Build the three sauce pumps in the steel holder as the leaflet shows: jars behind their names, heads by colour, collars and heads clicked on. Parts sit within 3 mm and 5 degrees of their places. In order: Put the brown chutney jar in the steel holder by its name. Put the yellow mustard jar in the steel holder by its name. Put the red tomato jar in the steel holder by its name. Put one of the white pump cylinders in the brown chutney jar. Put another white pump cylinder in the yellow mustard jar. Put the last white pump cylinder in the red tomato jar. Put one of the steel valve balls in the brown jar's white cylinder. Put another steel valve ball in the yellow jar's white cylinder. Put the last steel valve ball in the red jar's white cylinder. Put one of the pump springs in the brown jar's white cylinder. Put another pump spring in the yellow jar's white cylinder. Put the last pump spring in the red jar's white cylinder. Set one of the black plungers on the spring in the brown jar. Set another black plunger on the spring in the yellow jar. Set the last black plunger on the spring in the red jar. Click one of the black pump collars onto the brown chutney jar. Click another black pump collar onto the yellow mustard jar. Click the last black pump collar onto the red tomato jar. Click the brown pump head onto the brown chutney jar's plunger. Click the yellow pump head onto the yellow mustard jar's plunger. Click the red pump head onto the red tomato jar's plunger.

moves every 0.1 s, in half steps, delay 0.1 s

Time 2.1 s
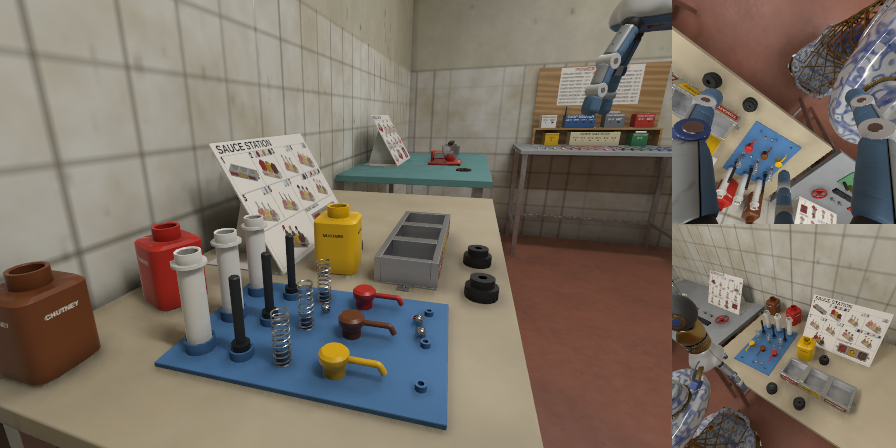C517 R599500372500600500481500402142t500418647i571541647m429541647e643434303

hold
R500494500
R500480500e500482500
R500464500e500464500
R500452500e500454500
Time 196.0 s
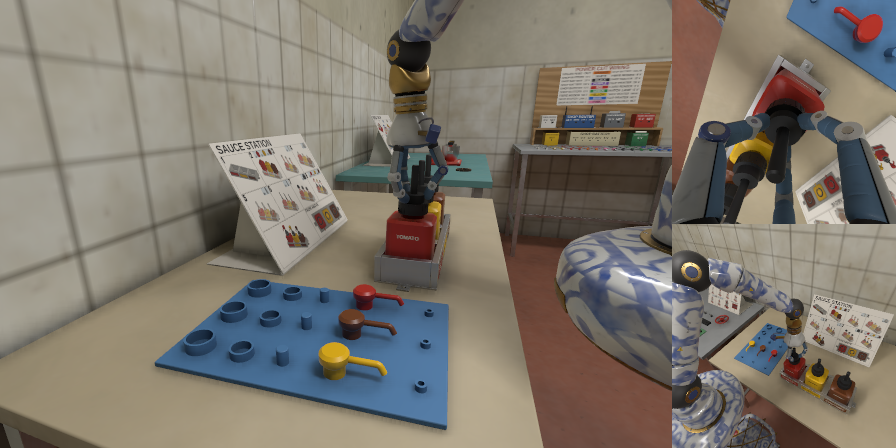C517 R539539421508600501406507532034t500474646i522513646m480512645e569430362

R500506500
R500506500
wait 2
R500502500500498500500t500514495i482489491m517490492
R500500500t500499500i499500500m501500500
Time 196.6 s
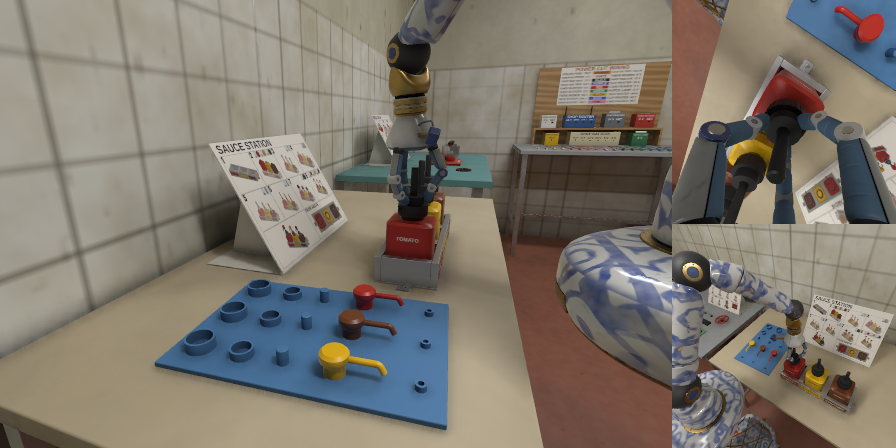C517 R539540421508600501406507532034t500474646i522513646m480512645e568430363

Ri501500500m499500500
Rt500499500i501500500m499500500
Rt500498500i501500500m499500500
R502498499t500498500i502501500m499501500
R502480499t500494500i506503500m493504500
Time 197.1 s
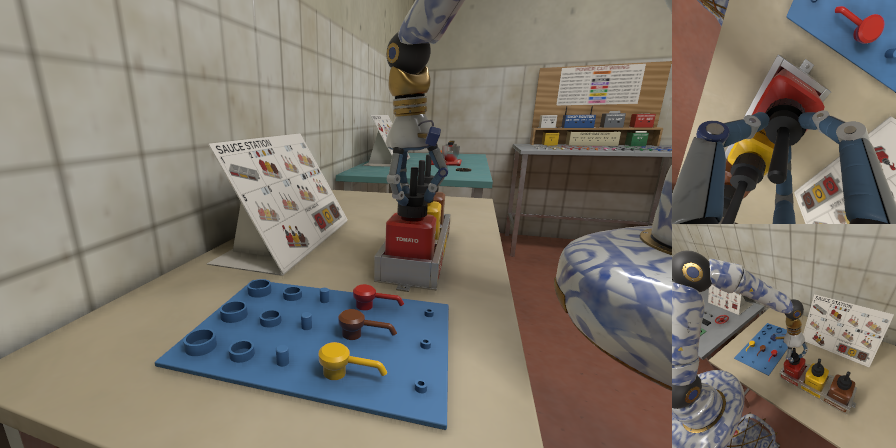C517 R539540421508600501405507531039t500472646i524514646m477514646e568430363

R500458500i507504500m492504500
R501432502m494503500
R498416496i502501500
R488422475498492501500e534476473
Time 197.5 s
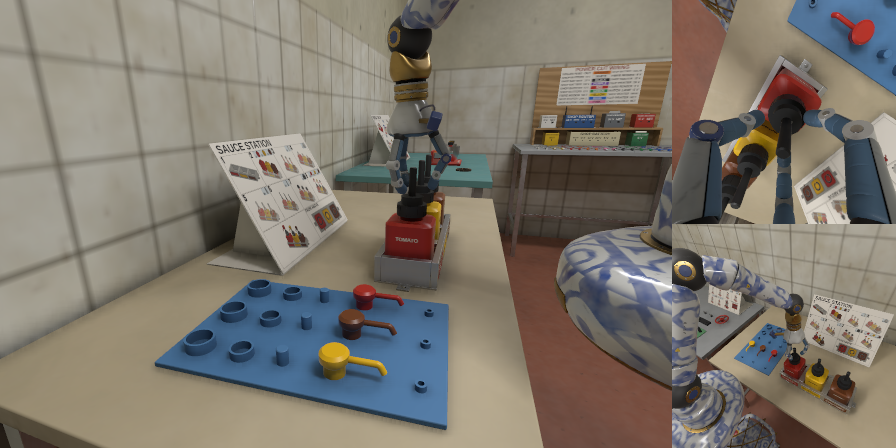C517 R539532421508600501405507531053t500466646i530518646m471517646e572427361

R472444447498482501500
R453478420496472502500
R445508402497466504500
R440528393497462504500
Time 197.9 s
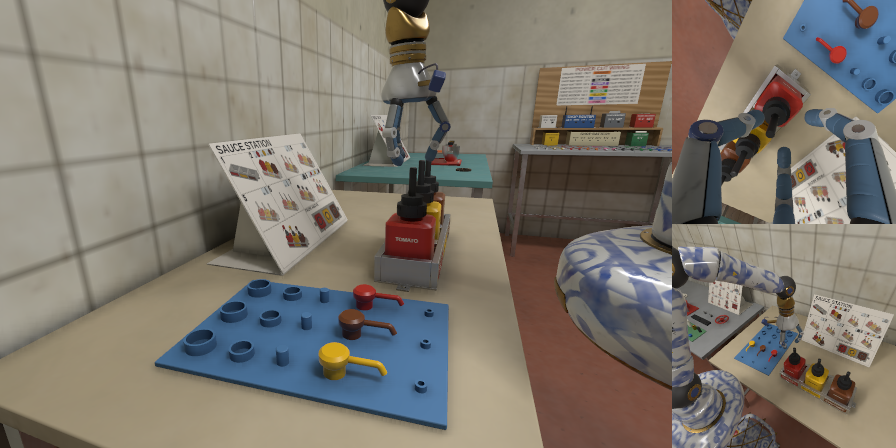C517 R533520411506600501402506520054t500466646i530518646m470518646e579423355

R439538390497462504500
R437546390495462504500
R441552395495462504500
R447562403498466505500
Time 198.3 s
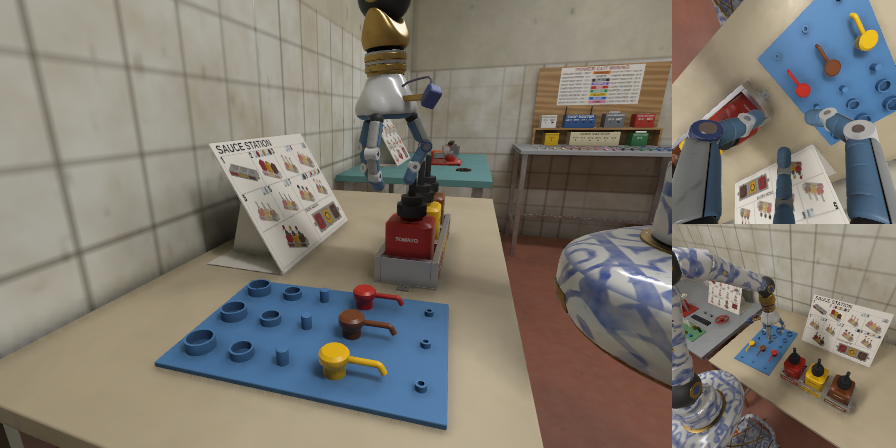C517 R520528388504600501400504492054t500466646i530518646m470518646e577423349

R453574414498470505500
R461586432497476504500e447536477
R469594448497482504500
R479594466499488503500
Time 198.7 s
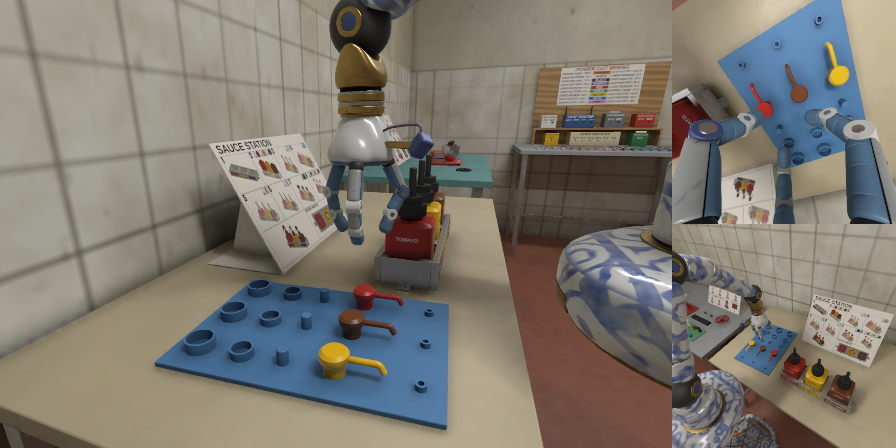C517 R510543370502600500405502470054t500466646i530518646m470518646e568429344

R489588481499494503500
R495572494499498503500
R499550498
R501526502
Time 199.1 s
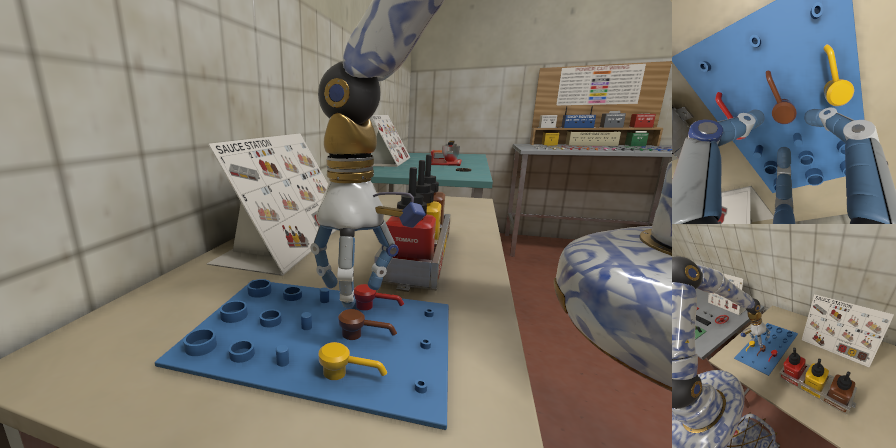C517 R507561364501600500406501465054t500466646i530518646m470518646e557437343

hold
hold
hold
hold
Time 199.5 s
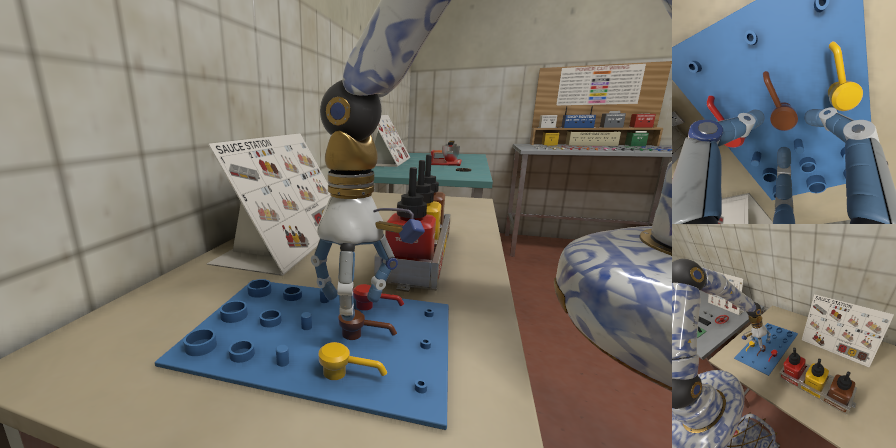C517 R507565365500600500406500465054t500466646i530518646m470518646e555439344

R500514500t500501500m501499500
R501528502t500506498i493496498m507496498
R499534503t500501500i499499500m501499500
R499530503t500504499i495497499m505497499
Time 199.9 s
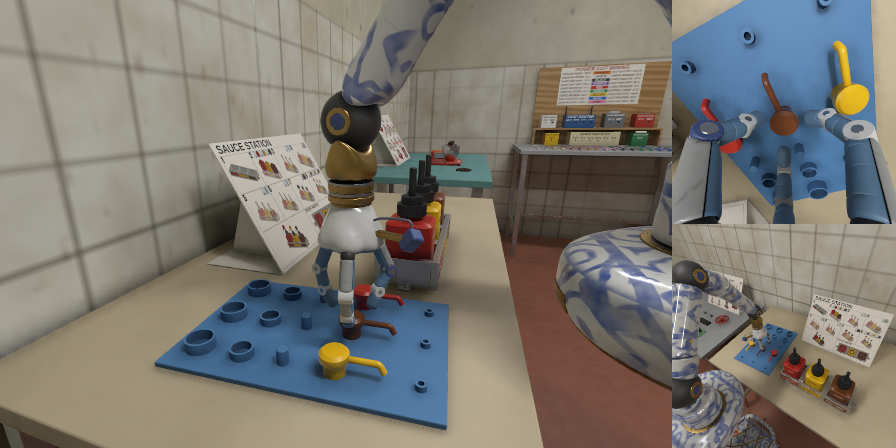C517 R507568365500600500406500465047t500469646i528516645m473516646e554441344

R500516500t500498501i502501501m498501501
Ri501501501
hold
R500500500
Rt500502500i498499500m502499500
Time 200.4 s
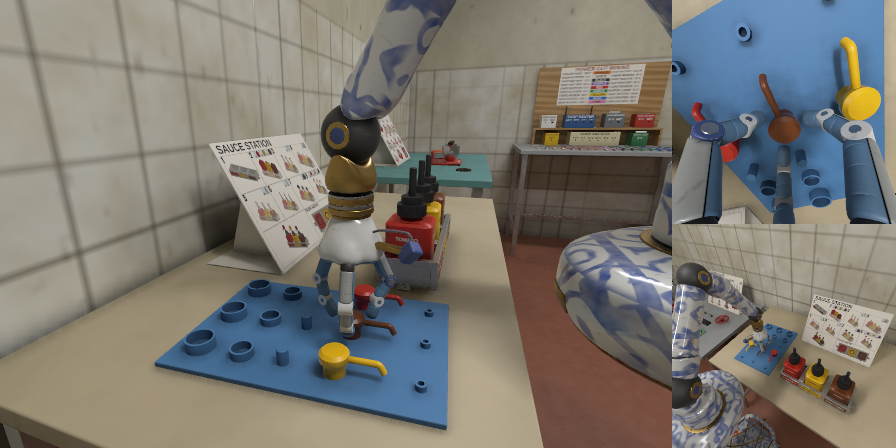C517 R507572365500600500406500465049t500468646i528516646m472516646e552443345

Rt500504500i496498500m504498500
Rt500504500
Rt500504500i496498500m504498500
Rt500504500i496498500m504498500
Rt500504500i496498500m504498500
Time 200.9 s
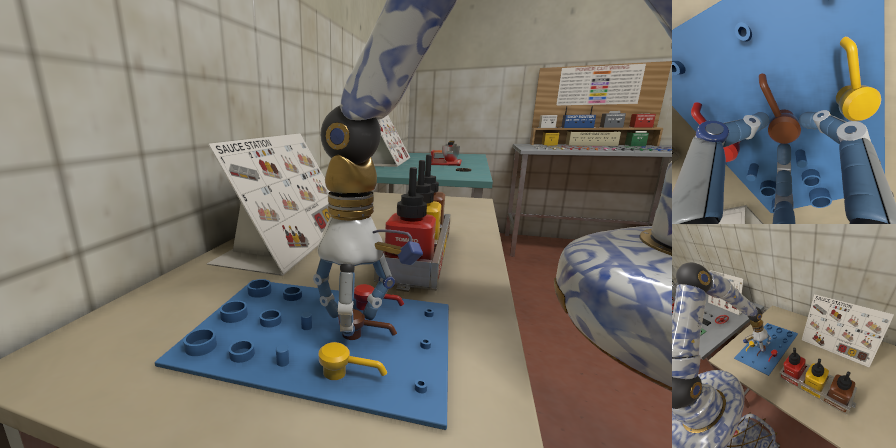C517 R507572365500600500406500465039t500473646i524514646m476514646e552443345

Rt500504500i496497500m504498500
Rt500499500i501500500m504497500
Rt500505498i494496497m506496497
Rt500516493i480488490m518489490
Rt500521491i474485486m523487486
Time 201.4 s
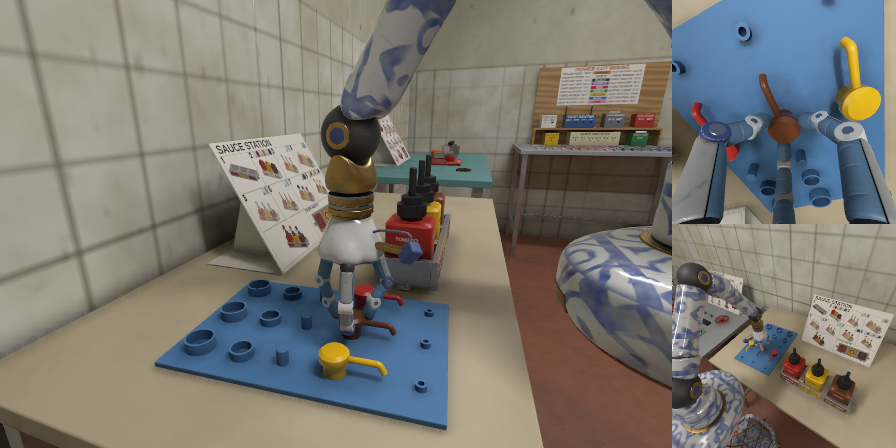C517 R507572365500600500406500465035t500474647i523513647m479512647e552443345

Ri476486487
hold
R500496500
R500490500
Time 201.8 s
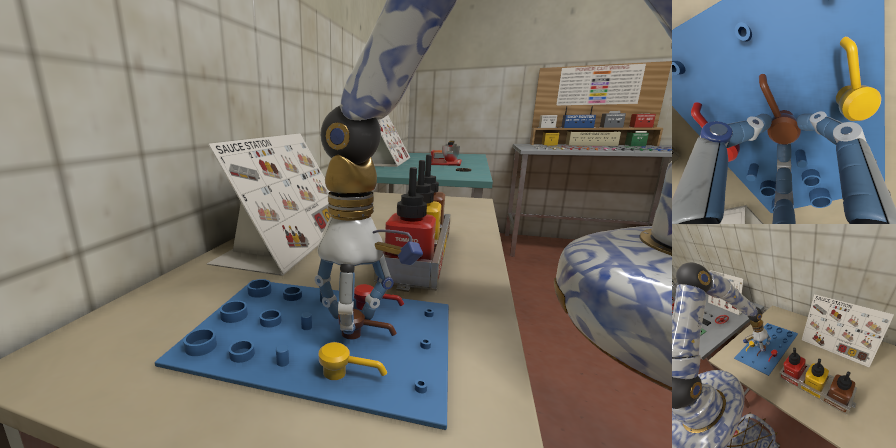C517 R507572365500600500406500465032t500476646i521512646m480512646e552443345

R502474499
R503456501
R503428505
R506408513
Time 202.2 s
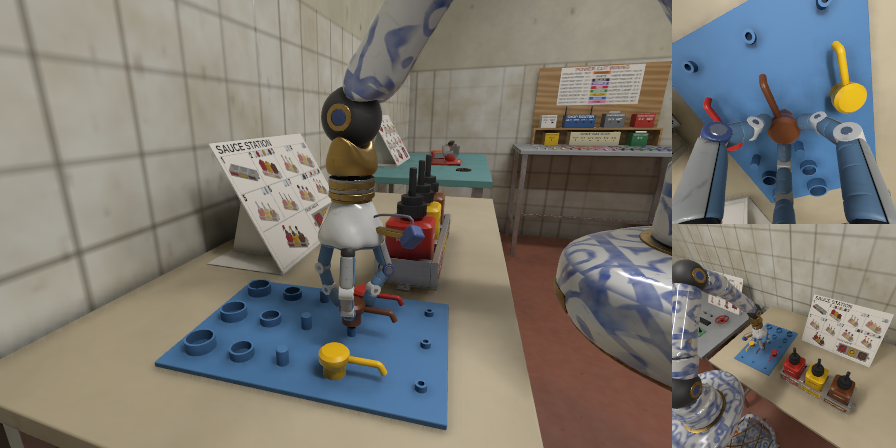C517 R507565365500600500406500465032t500476646i521512646m480512646e555440344

R510398522t500522490i474484485m525485485e556452496
R516400534t500524488i471483482m528484482
R521404550501502497500t500527486i468481479m531482479
R527410562
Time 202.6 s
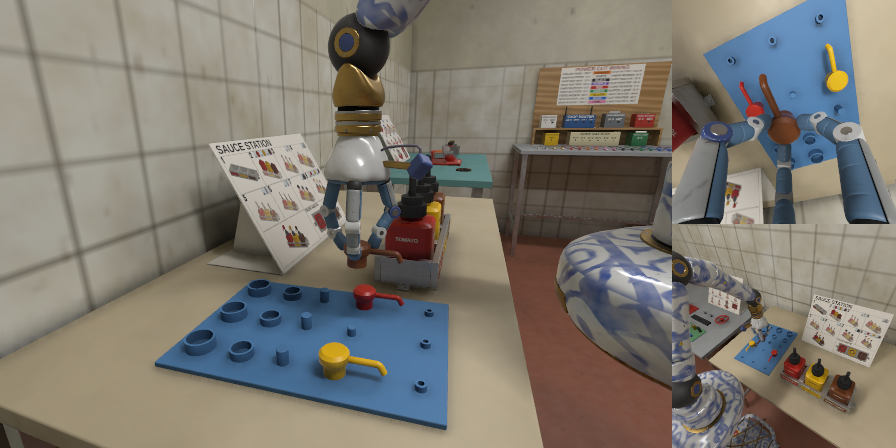C517 R510544370499600500406499465031t500476646i521512646m480512646e566430344

R533418575
R539426586500502500500t500526486i469481479
R541436596
R543444599
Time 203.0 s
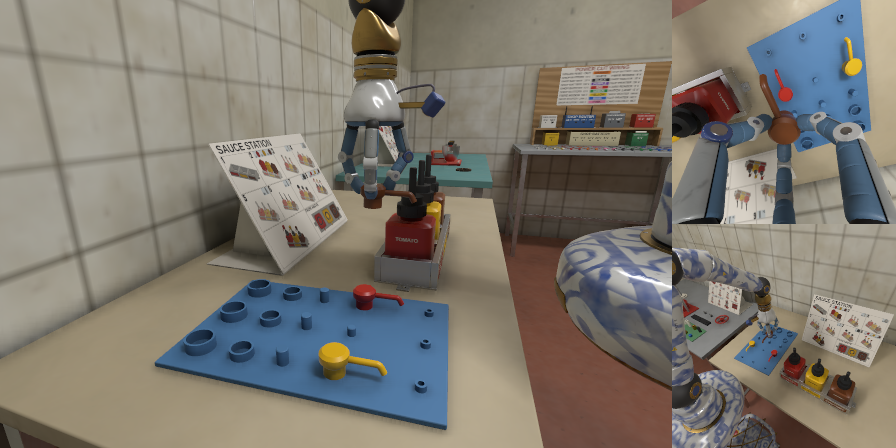C517 R517527386499600500406499466031t500476646i520513646m480512646e577423349

R545452605
R549456607
R551464611501502497500
R550468614e489510534
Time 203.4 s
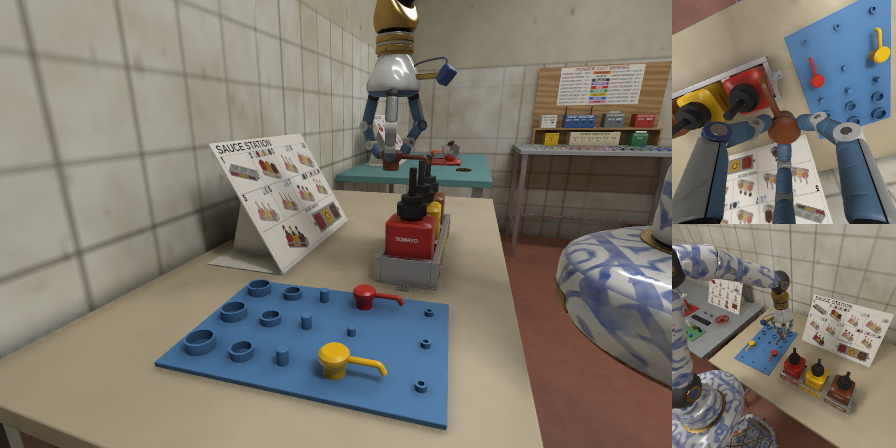C517 R527517409499600499406499466031t500476646i520513646m480512646e582421356

R550472616
R551474617500502500500
R553476616
R550478614
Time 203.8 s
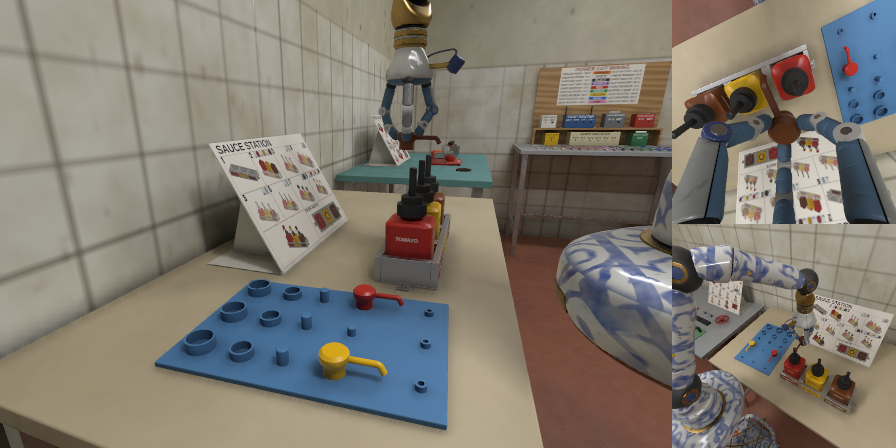C517 R538511433500600499405500467031t500476646i520513646m480512646e580424365

R549480612
R549482612502502499500
R550484609
R548488606
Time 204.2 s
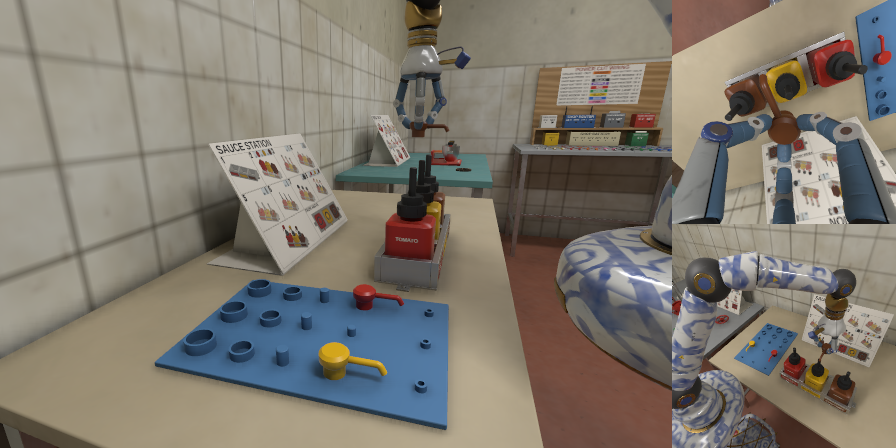C517 R549507457500600499405500468031t500476646i520513646m480512646e577431380

R545496598503502501500
R538506588e502550570
R524520560
R512530530
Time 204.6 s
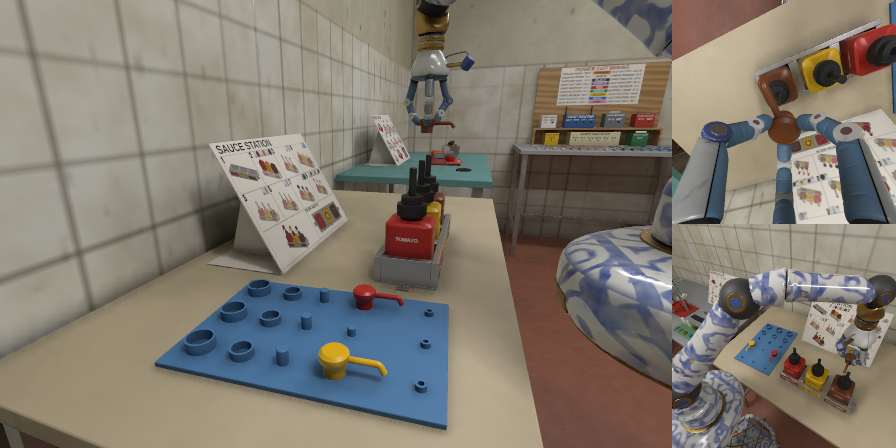C517 R558507477500600499405500469031t500476646i520513646m480512646e578441396

R504520509t500524488i472482482m528483482
Rt500518491i478485487m522486487
R499500498
hold
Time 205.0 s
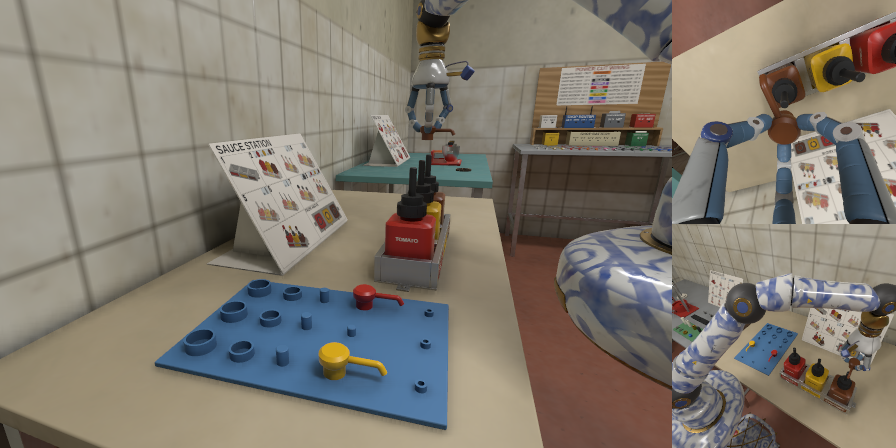C517 R559510479500600499405500469031t500476646i521512646m480511646e578444400

Rt500519491
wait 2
R503514496
R506528493499498498500
R504536494
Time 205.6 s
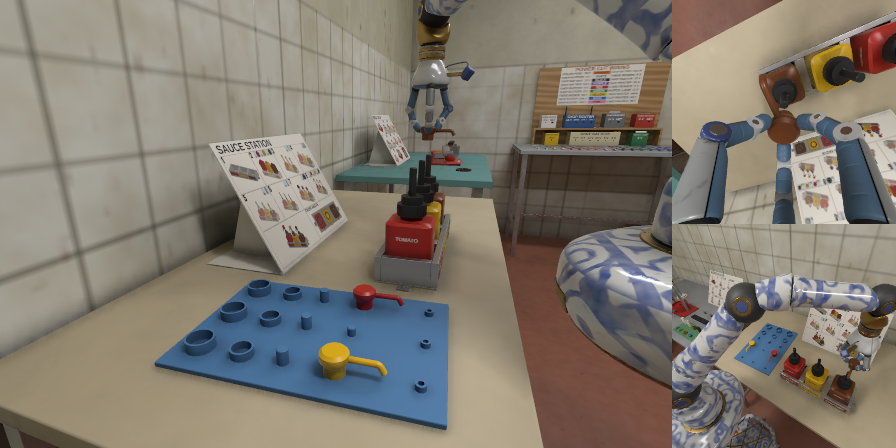C517 R559512478500600500405500469031t500476646i521512646m480511646e578443399

R503534496
R503530496
R501524497
R499522498
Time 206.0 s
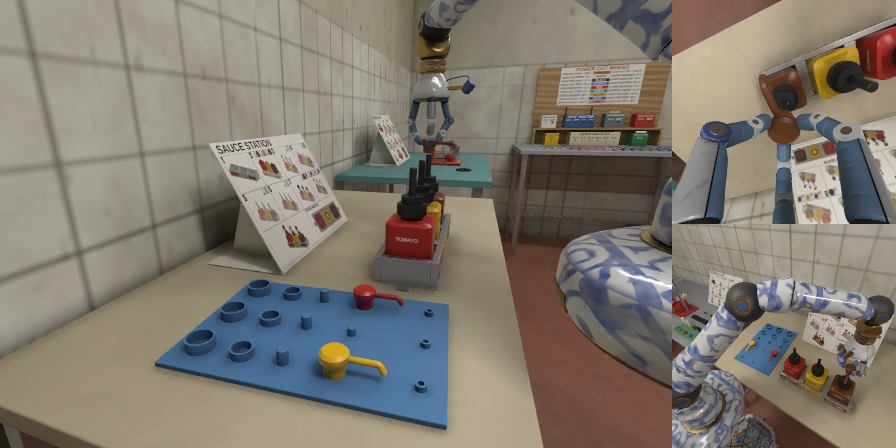C517 R560519477501600499405500468031t500476646i521512646m480511646e577444399

R500522500
R500524500499500498500t500521490i476485486m523486486
R500526500t500523489i473484484m526484484
Rt500526487i471482481m529483481
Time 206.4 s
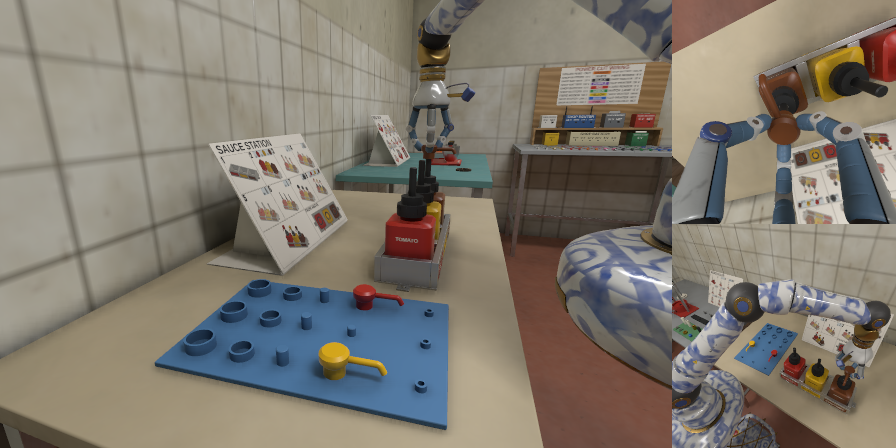C517 R560522477501600499405501468031t500476646i521512646m480511645e576444399

R498512501500500500500t500527486i469481480m530482480
R500500500t500526486i469482479m531482479
R500490500
R500488500
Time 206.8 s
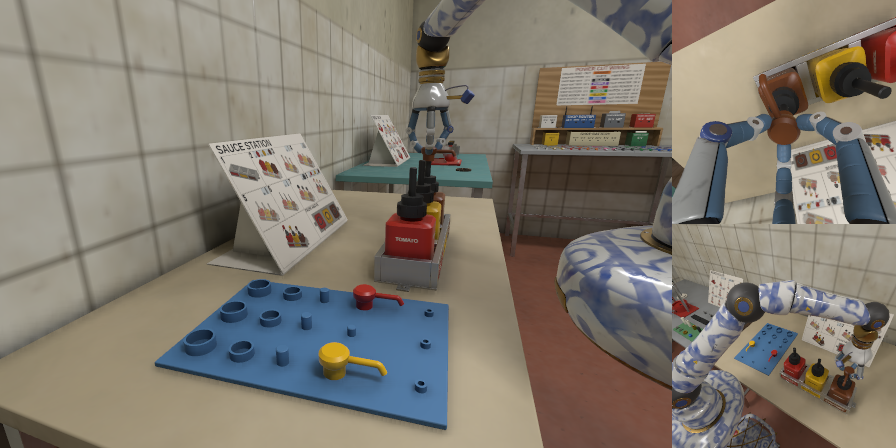C517 R559523477501600499405501468031t500476646i520512645m480511645e576445399

Rt500521490i475485485m525485485
Rt500519492i477486488m522487488
R501498502i477486487
Rm522487487
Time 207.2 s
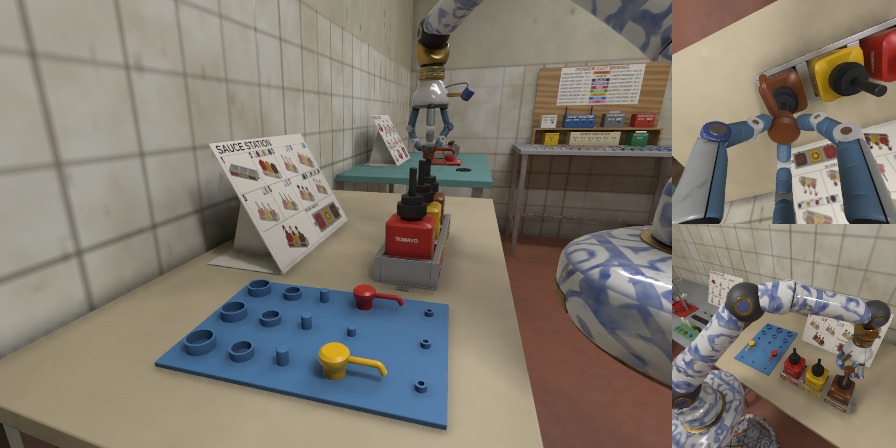C517 R559522477501600499405501468031t500476646i521512646m480511646e576444399

hold
hold
R500504500t500510496i488493494m512493494
R500508500t500500499i499500500m501500500
R499508498t500499500i501500500m499500500
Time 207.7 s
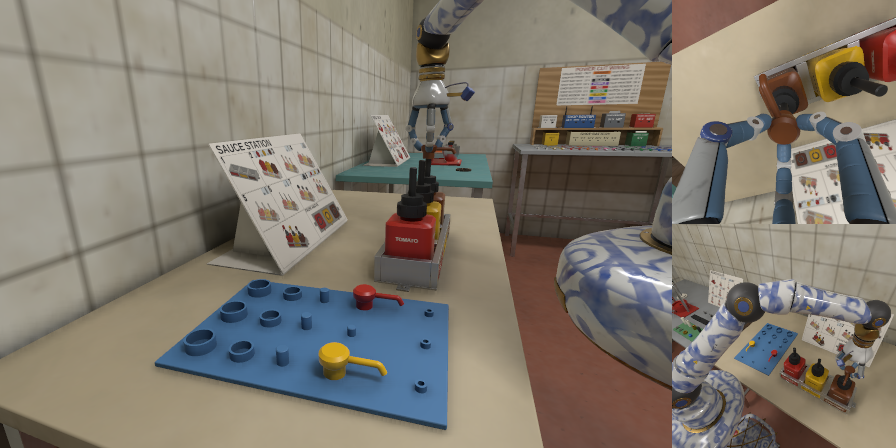C517 R560522477501600499405501468032t500476646i521512646m480512646e576444399

Rt500499500i501501500m499501500
Rt500498500i501501500m499501500
R501496502t500498500i502501500m498501500
R501480502t500494500i506503500m494504500
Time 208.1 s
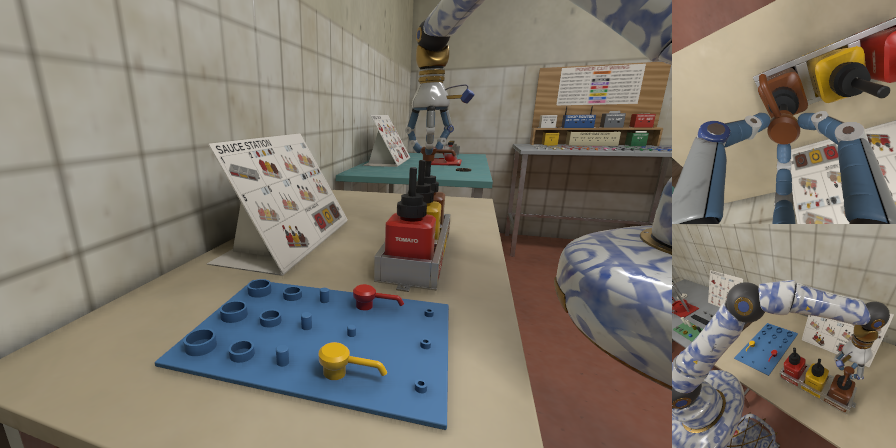C517 R559523477501600499405501468037t500473646i523514646m478513646e576444399

R499462494m494503500
R487454468i504502500
R473456438e493460444
R462472412e492452426
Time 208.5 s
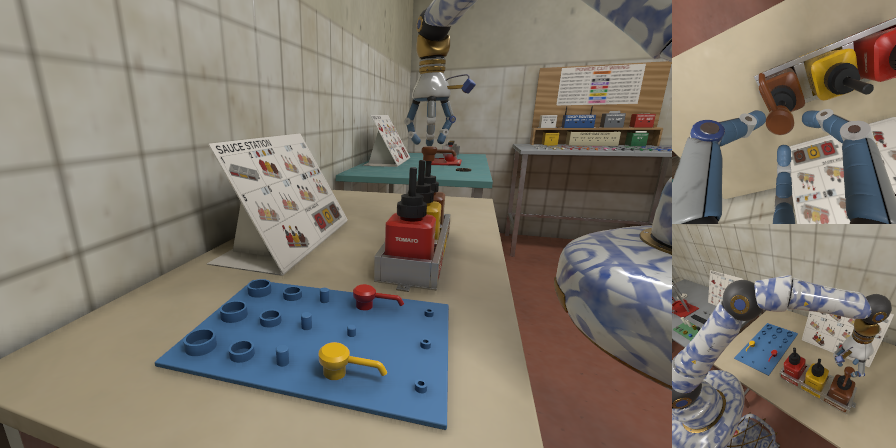C517 R559517475501600499405501468048t500467646i528516646m472516646e577441396

R456488399e498452421
R454500394e502456421
R452508390498498501500e506460424
R450512386
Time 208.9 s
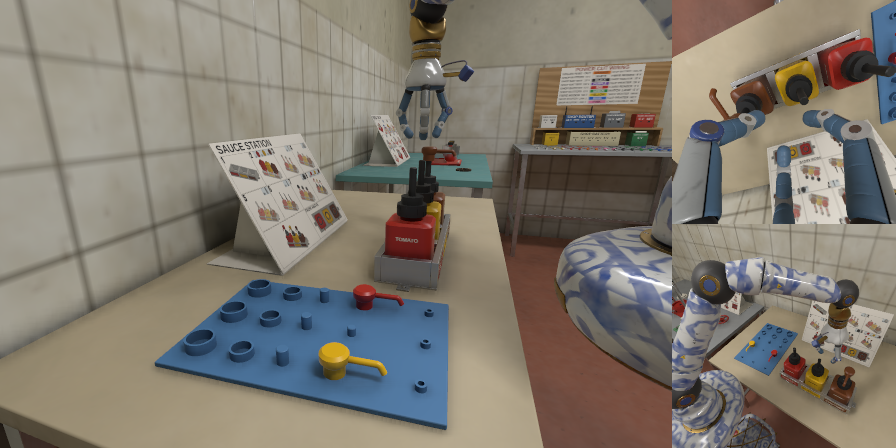C517 R550513455501600500405501468049t500467646i528517646m472516646e576431380

R450514386
R450516384
R449518383
R448520381498498501500
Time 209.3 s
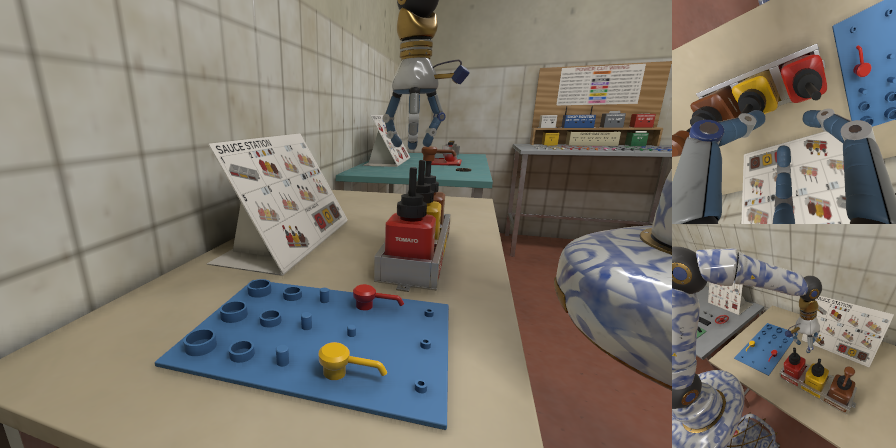C517 R539516431501600500405501467049t500467646i528517646m472516646e579424366

R448522381
R450524380
R450526380
R450528384498498501500e490502460
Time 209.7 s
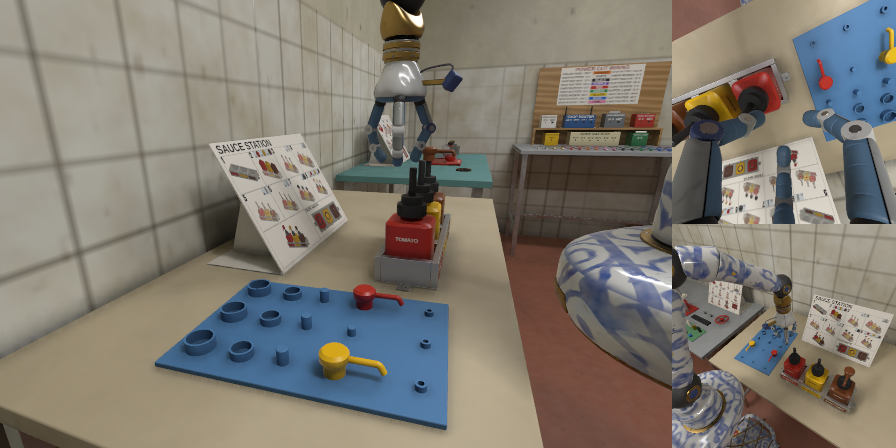C517 R528520406500600500406500467049t500467646i528517646m472516646e582421356

R450530386
R451534388
R453538392
R455542395498498501500
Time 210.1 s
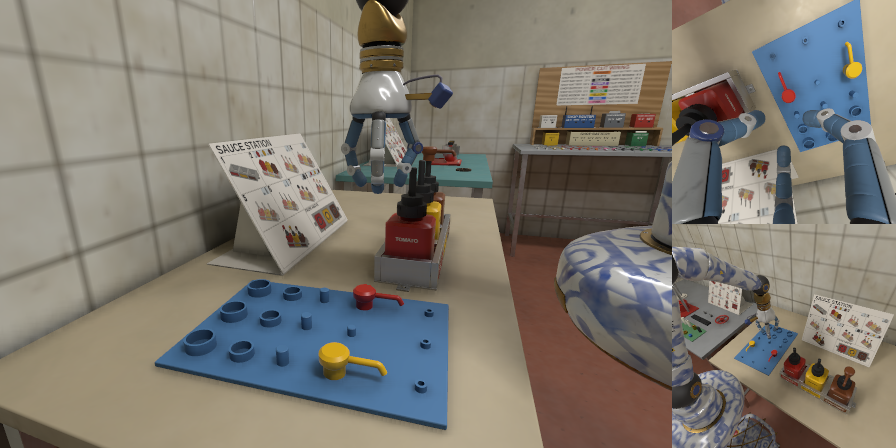C517 R517527381500600500406500466049t500467646i528517646m472516646e579422348

R456546399
R457554405
R461562412
R467572425e452538459
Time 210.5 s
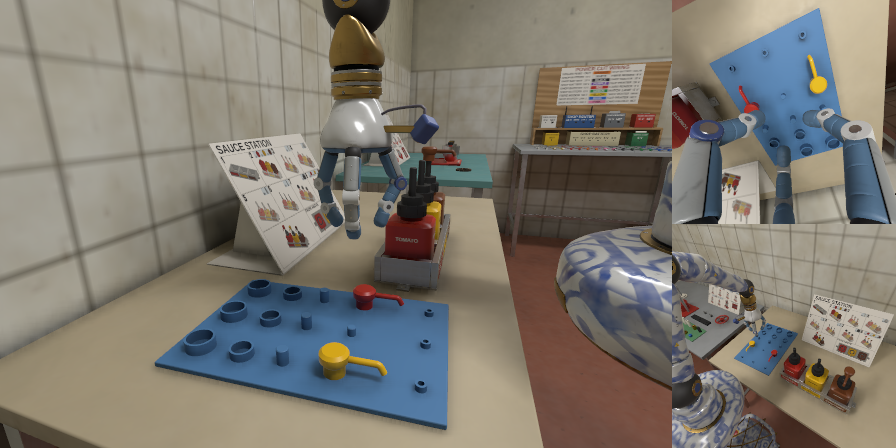C517 R508537360501600500406501465049t500467646i528517646m472516646e571427341

R472578436501498502500e451542461
R479582455e452544474
R487582473e456542486
R494568487
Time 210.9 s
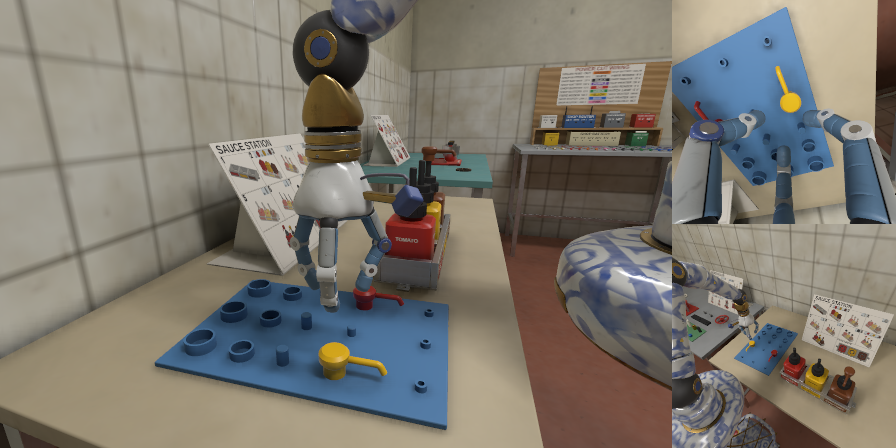C517 R501554346501600501406501465050t500467646i528517646m472516646e560436333

R498548496
R501524502
hold
hold
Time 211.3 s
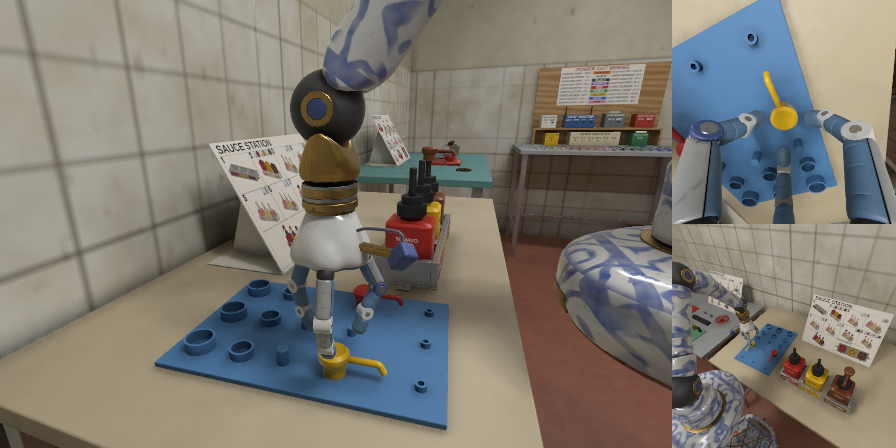C517 R501565344501600500407501465050t500467646i528517646m472516646e555441332

hold
hold
R500512500
R502526499
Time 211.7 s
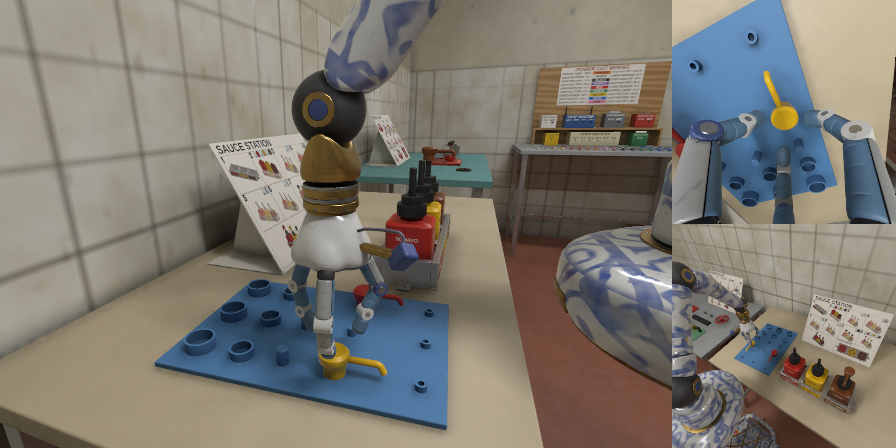C517 R501565344500600500407500465050t500467646i528517646m472516646e555441332

R500532500500502500500
R500528500
R500516500
hold
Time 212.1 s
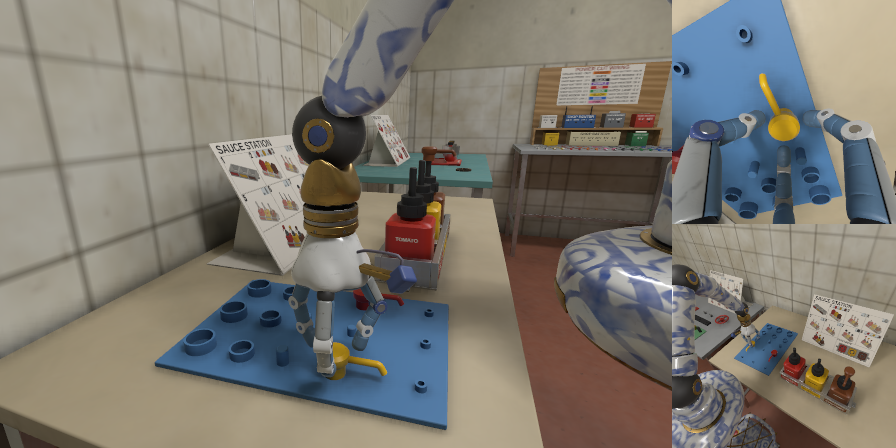C517 R501571344500600500406500465050t500467646i528517646m472516646e552444332

hold
R500500500
Rt500502500i498499500m502499500
Rt500504500i496498500m504498500
hold
Rt500504500i496498500m504498500
